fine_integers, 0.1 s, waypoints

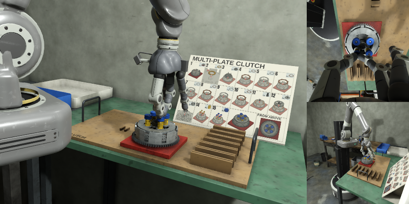R 485 11 134, 0 -1 -100, 95 32 0, 0, tips 0 -13 176, 30 97 176, 0 10 178, -30 101 174. Camera -69 -545 360, 66 71 -25, 74 -66 7
48481,1086,13350,18237,25545,-92,0,0,-1281,17613,3034,9725,17567,0,965,17843,-3034,10100,17375

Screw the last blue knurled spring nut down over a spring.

48485,1023,13242,25351,18525,10,0,0,-198,17180,3034,9538,17570,0,-603,17115,-3034,9849,17509
